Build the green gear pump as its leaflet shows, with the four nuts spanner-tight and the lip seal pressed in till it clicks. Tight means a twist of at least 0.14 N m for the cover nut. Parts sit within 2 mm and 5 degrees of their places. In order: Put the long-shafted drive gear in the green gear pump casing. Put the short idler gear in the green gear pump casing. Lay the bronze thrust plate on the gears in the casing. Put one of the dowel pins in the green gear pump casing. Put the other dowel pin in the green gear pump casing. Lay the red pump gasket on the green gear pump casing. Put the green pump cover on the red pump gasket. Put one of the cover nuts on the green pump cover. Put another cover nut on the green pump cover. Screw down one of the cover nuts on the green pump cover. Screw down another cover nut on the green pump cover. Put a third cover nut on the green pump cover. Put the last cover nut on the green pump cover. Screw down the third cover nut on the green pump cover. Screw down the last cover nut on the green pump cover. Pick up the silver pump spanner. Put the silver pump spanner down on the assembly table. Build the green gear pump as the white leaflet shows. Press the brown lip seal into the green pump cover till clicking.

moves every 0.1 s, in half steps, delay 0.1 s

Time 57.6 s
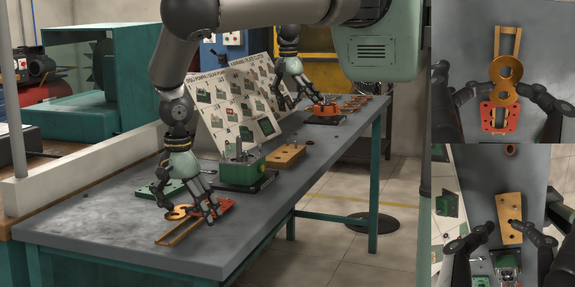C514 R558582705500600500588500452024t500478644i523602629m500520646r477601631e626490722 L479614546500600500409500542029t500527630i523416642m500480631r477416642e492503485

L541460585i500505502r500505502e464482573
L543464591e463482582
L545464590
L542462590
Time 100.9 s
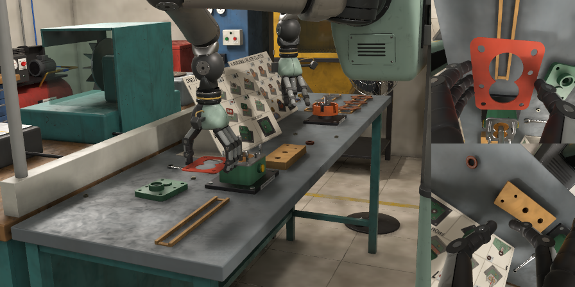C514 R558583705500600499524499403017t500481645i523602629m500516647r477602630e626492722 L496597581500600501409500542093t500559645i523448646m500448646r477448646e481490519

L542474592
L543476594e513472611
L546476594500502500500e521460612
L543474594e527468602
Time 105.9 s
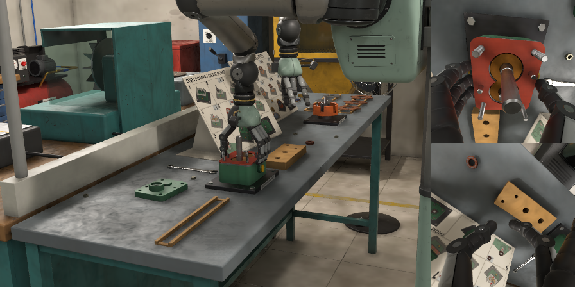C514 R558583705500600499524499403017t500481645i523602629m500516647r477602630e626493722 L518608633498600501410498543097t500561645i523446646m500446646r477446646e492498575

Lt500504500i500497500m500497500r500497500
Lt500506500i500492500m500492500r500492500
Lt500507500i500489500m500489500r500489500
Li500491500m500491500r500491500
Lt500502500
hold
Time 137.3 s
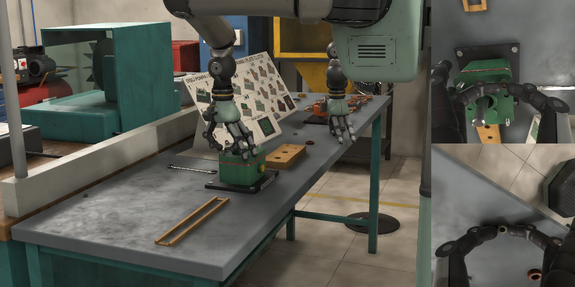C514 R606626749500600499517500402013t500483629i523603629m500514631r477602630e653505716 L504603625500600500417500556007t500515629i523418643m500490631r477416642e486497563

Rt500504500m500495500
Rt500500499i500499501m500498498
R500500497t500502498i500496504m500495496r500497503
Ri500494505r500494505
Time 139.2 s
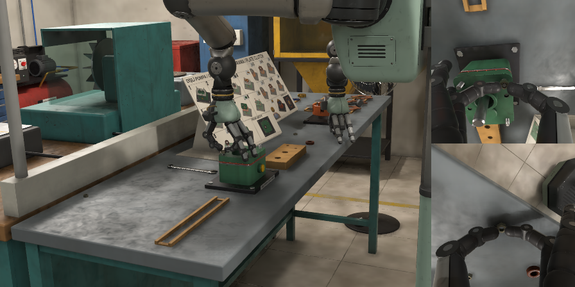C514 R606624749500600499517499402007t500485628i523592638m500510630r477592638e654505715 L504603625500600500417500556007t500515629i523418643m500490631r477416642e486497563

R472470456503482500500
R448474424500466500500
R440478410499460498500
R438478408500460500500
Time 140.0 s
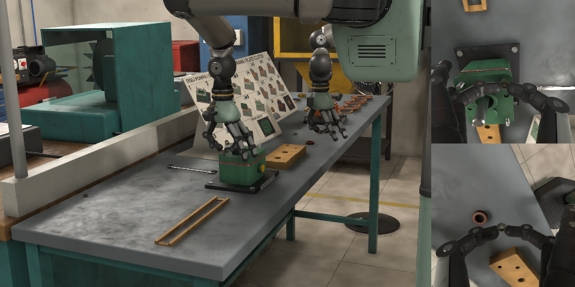C514 R584614718500600500562500421007t500485628i523592638m500510630r477591638e650504717 L504603625500600500417500556007t500515629i523418643m500490631r477416642e486497563

R438480408499460498500
R437478407500460500500
R438478408500460500500e406496517
R438478408498458501500e395490511
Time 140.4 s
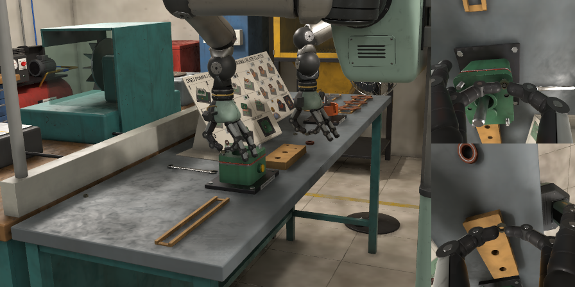C514 R572610701500600500581500441007t500485628i523592638m500510630r477591638e635505722 L504603625500600500417500556007t500515629i523418643m500490631r477416642e486497563

R438478411498460501500e390488504
R438478408500460500500e381486499
R437478407500458500500e373488487
R435478408500458500500e375488476
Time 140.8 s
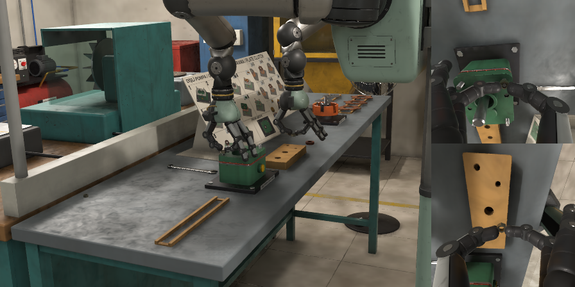C514 R557605679500600500596500472007t500485628i523592638m500510630r477591638e610502723 L504603625500600500417500556007t500515629i523418643m500490631r477416642e486497563

R438478408500460500500e381492468
R438478408498460501500e382492457
R440480410498460501500e394490452
R438478408498460501500e396488443
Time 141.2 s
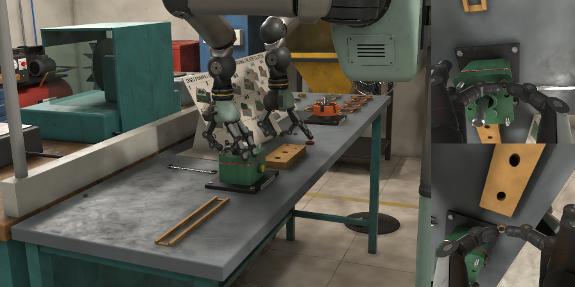C514 R544601659500600500600500503007t500485628i523592638m500510630r477591638e584500716 L504603625500600500417500556007t500514629i523418643m500490631r477416642e486497563

R437478407500458500500e399482436
R442480416500462500500e412474433
R463486445500476500500e445484452
hold
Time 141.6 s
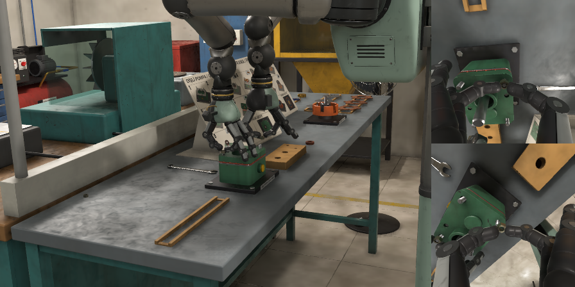C514 R532597642500600500596500530007t500485628i523592638m500510630r477591638e562495702 L504603625500600500417500556007t500514629i523418643m500490631r477416642e486497563

hold
R504498502
hold
Lt500497500m500507496r500502501
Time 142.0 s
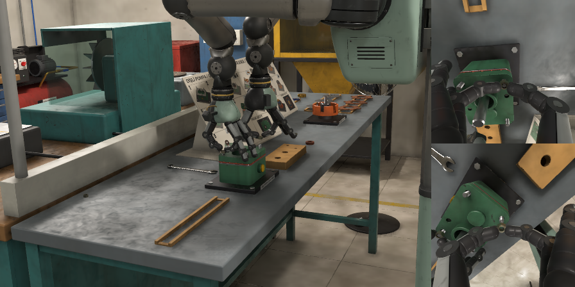C514 R531597640500600500594500533007t500485628i523592638m500510630r477591638e560495700 L504603625500600500417500556007t500515629i523418643m500490631r477416642e486497563

hold
R502500499
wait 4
R502500499
R502506499
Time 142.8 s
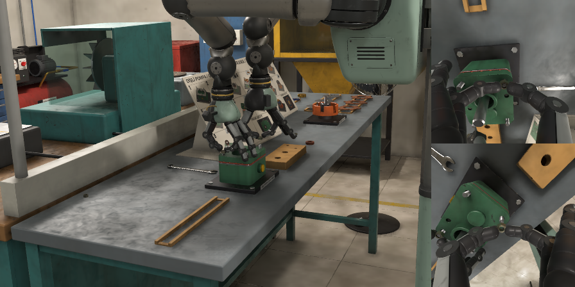C514 R531597640500600500595500533007t500485628i523592638m500510630r477591638e560495700 L504603625500600500417500556007t500514630i523418643m500490631r477417642e486497563

R502510499
R502510499
R502510499
R502510499
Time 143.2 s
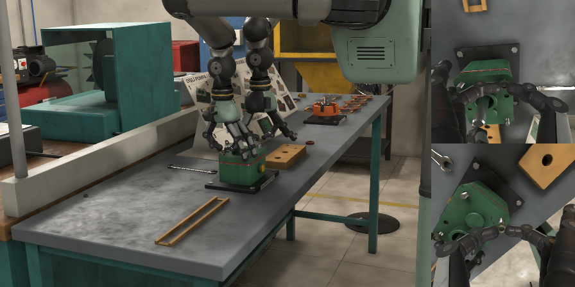C514 R531599640500600500595500533007t500485628i523592638m500510630r477591638e560496700 L504603625500600500417500556007t500514630i523418643m500490631r477417642e486497563

R500508497
R500506497
R502506499
R503506500
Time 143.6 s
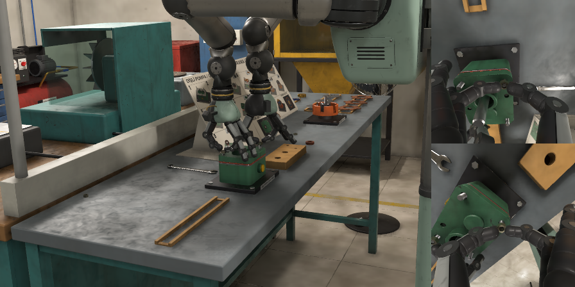C514 R531601640500600500595500533007t500485628i523592638m500510630r477591638e559498700 L504603625500600500417500556007t500514630i523418643m500490631r477417642e486497563

R502506499
R502498499
hold
hold
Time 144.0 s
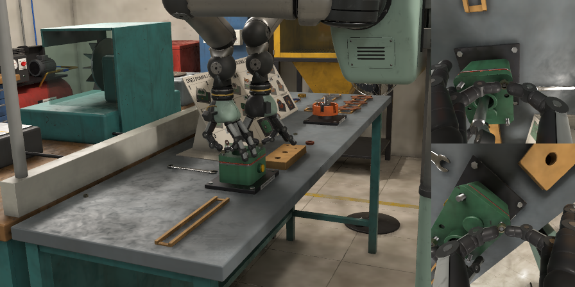C514 R530602640500600500595500533007t500485628i523592638m500510630r477591638e559498700 L504603625500600500417500556007t500514630i523418643m500490631r477417642e486497563

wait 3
R503498497500542500500 L502498499500542500500m500506496
R502498496501582502500t500505498i500499501m500494497 L500498497500582500500t500499499m500503498r500501500
R500498497501596502500i500498501m500493497r500498501 L500500497498596501500t500499500m500501500r500499500
R500498497498598501500i500497502e497492497 L500500497498598501500r500499500e506488511
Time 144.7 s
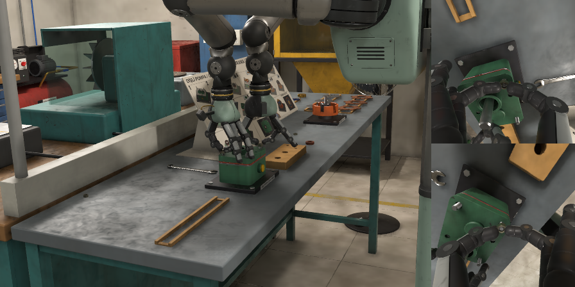C514 R531602640500600500600500503007t500485629i523592638m500510630r477591638e559500700 L504603625500600500438500578007t500514630i523418643m500490631r477418643e486495563

R500498497498598501500e496484495 L500500497500598500500e509468511
R500500497500592500500m500494497r500496502 L502500496500592500500m500501500
R502500499500556500500t500503498 L502498496498556501500t500499500
R502500499500520500500i500503498m500495498 L503500497499520498500
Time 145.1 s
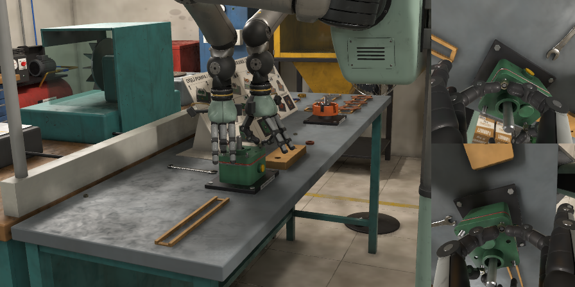C514 R530602639500600500577500436007t500485629i523587641m500510631r477588640e559500700 L503603625500600501505499600007t500515630i523418643m500490631r477417643e488488566

Ri500505497m500496498r500498501 Lt500499499
Ri500505496 Lm500501499
R502500499500498500500t500502499i500503498m500497499r500500499 L502500496500498500500t500500499m500499499
R502500499500488500500t500501500i500499501m500499500r500501500 L502502496500486500500t500504499m500495499
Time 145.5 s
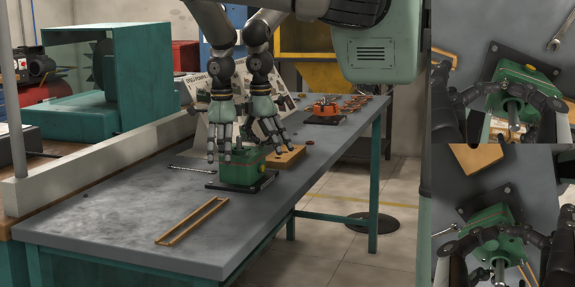C514 R530602639500600500571500429007t500485629i523590639m500510631r477585642e559500700 L503603625501600500514500599007t500515630i523418643m500490631r477417643e489488566

R502502499502470499500t500499500i500496503m500501500 L502504499501470502500t500505499
R502502499502434499500i500496503 L502502499501434502500
R502502499500408500500t500498500m500501500e495484494 L502500499500408500500t500502500i500494497m500498500r500495497
R502500499500434500500m500501500r500499500 L502498499500436500500t500499500i500488493r500488492
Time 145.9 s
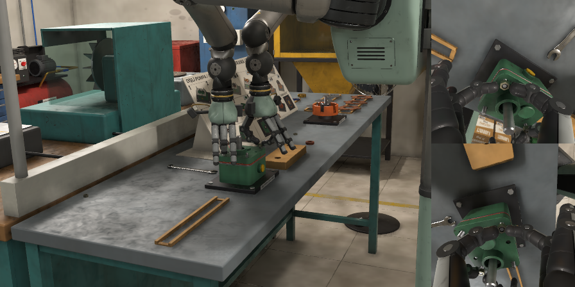C514 R530602640500600500587500450009t500485629i523588641m500511631r477586641e559499700 L504604625500600500487500599016t500519629i523418643m500486630r477417643e488491565

Rt500496500m500503500 L503498500500476500500t500498500i500485490r500487491
Rt500496500i500501499m500504500 Li500488491r500488492
Rt500498500i500502499r500502499 Li500491493r500492494
Rt500501500i500509493r500509494 Lr500494495
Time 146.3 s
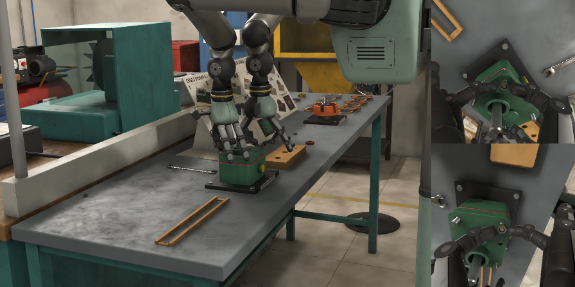C514 R530602640500600500597500478013t500482629i523586642m500513631r477585642e558497699 L504604625500600500459500591016t500518629i523406635m500485630r477406635e487493565

Ri500508494r500513491 Li500496497
R502498499500472500500t500505500i500516488m500496500r500515489 L500498497501474502500t500497500m500503500
R502498499500426500500t500506500m500495500 L502498499503428500500t500495500m500505500
R502498499500414500500 L503498497503416500500
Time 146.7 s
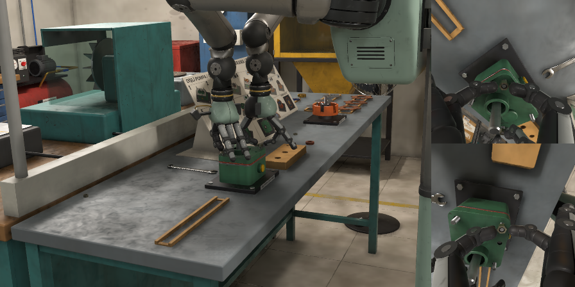C514 R530602640500600500599500485014t500483629i523591639m500515631r477598633e558497699 L504604625500600500452500588014t500517629i523397629m500485630r477401633e487494564

R503500497500440500500t500501499m500497498r500501499 L502498496500440500500t500498499i500502501m500504498r500497497
R503500497500490500500t500501498i500501499m500497497r500498501 L502500496500490500500t500499498i500504503r500498499
R503500497501550502500i500499501r500497503e499506498 L502500499500550500500t500497498i500505504m500504498r500499499
R503500497501586502500t500503499i500498501m500496499r500495504 L502500499498588501500t500496498e506472511
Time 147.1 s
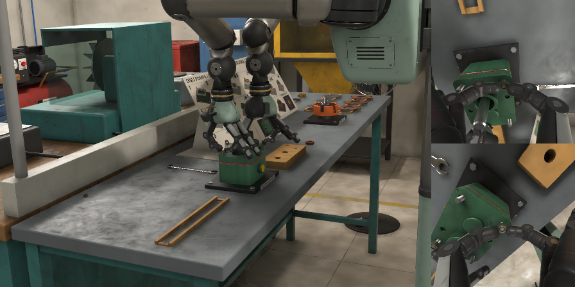C514 R530602640500600500596500528008t500485629i523601631m500511630r477602630e558496699 L504604625500600500420500560008t500515629i523399630m500489630r477401633e486498563

R503498497500598500500t500504499i500498501m500496499r500494505 L502500499498598501500i500503503m500504498r500502502
R502498499500600500500i500498501m500495498 L500500497498600501500t500495498i500504503m500505498r500505504
R502500499500600500500t500506497i500494504m500494497r500496503 L502500496500600500500i500506504m500506497
R502500499500576500500t500506497m500493497r500496503 L502500496499574498500t500494497i500506504m500507497
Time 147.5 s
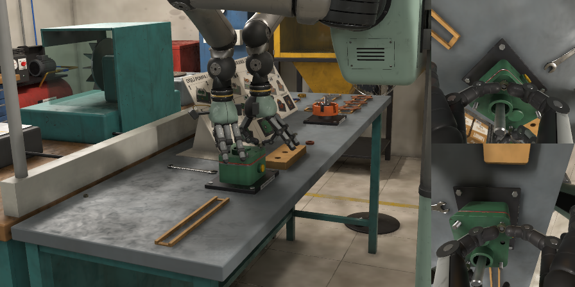C514 R530602639500600500594500466008t500485629i523597633m500510630r477596634e558499699 L503604625500600500471500596008t500515629i523403634m500489630r477401633e488492565

R502500499500536500500t500506497i500495504m500492496r500496503 L502500496500536500500t500493497i500505504m500508497r500503502
Rt500507497i500495503m500491496r500495503 L502500496500510500500i500505503m500508496r500504503
Rt500507496i500493504m500490495r500496503 Lt500492496i500506504m500509495r500505504
Ri500493504r500495503 Li500505503m500510495r500506504
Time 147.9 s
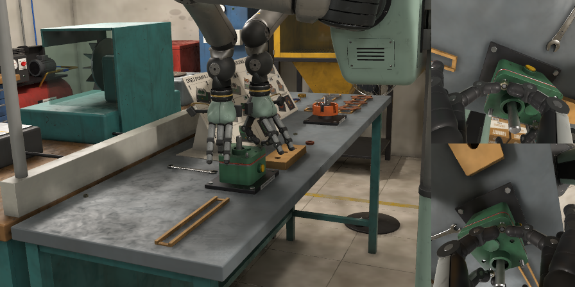C514 R530602639500600500570500429007t500486629i523591638m500511630r477591638e559501700 L503603626500600501515499599007t500515629i523410639m500490630r477407637e488489565

R503500497501492502500t500503498i500499501m500495498r500499501 L502500496500492500500t500496498i500501500m500505498r500502501
R503500497501480502500t500499500i500504498m500499500r500502499e496494495 L502500496500480500500t500501500i500497498m500501500r500497498
R503500497500452500500i500505497m500501500r500503498 L503502497500452500500m500499500
R502500499500414500500t500499500 L503502497500414500500t500501500e495522497
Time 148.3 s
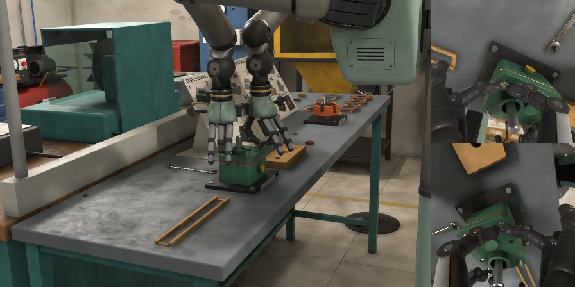C514 R530602639500600501575501434007t500485629i523588640m500510630r477589640e559500699 L503603625500600501509499600007t500515629i523414641m500490630r477410639e488490565

R502500499500416500500t500499500m500502500 L503500497501416502500t500501500m500498500
R500500497500456500500t500499500m500502500r500500499 L500500497501454502500t500502500m500498500r500499499
Rt500497500m500503500r500500499 Lt500503500m500497500
Rr500500499 Lt500503500m500498500r500498498
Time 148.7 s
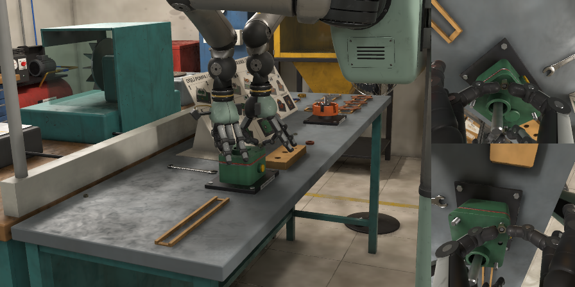C514 R530602640500600500597500477010t500484629i523591638m500512630r477586642e558498699 L504604625500600500460500592011t500516629i523411639m500488630r477407637e487493564

R502498499500500500500r500500499 L502498499500500500500t500502500i500499499r500496497
Rt500501500i500506496m500502500r500512492 Lt500499500i500493495m500499500
R502498499t500501500i500509494r500520486 Li500490493m500499500r500490492
Ri500509493r500518487 Li500490493m500499500r500492494
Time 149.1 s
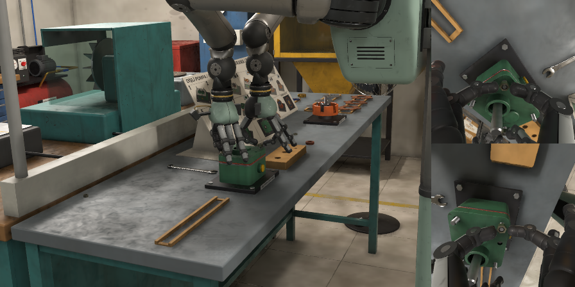C514 R530602639500600500597500478015t500482629i523591638m500514630r477582644e558498699 L503604625500600500460500591015t500519629i523411639m500486630r477408638e487493564

R502498499500492500500t500502500i500506495m500499500r500512490 L503498497500492500500t500498500i500492494m500501500r500493493
R502498499500450500500t500505500i500503497m500496500 L504498499500450500500t500495500m500504500r500496496
R502498499500412500500e497482497 L503498500502412499500t500496499i500500499m500505498r500498499
R502498499500424500500t500501499i500503497m500498499 L503500500502424499500i500502502r500503503
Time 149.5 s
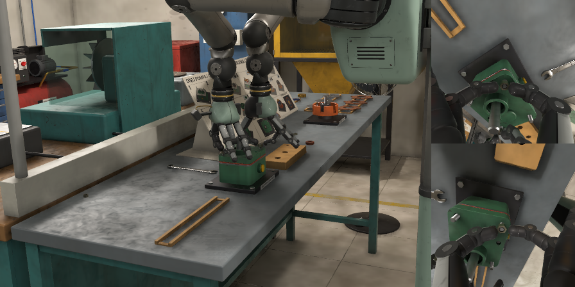C514 R530602640500600500599500485014t500483629i523599632m500515630r477600632e558497699 L504604625500600500453500588013t500517629i523398630m500486630r477400631e487495564

R503500497500460500500t500501499i500501499m500497498r500501499 L503500497500460500500t500497498i500503503m500504498r500505504
R503500497500522500500t500503498m500496498r500500499 L502498496498522501500i500505504r500503503
R503498497500574500500t500503499i500500499r500499500 L502500496498574501500t500497498i500503502m500505498
R503498497500596500500m500496499 L500500497500596500500t500496498i500503502m500506498r500498499e507472512
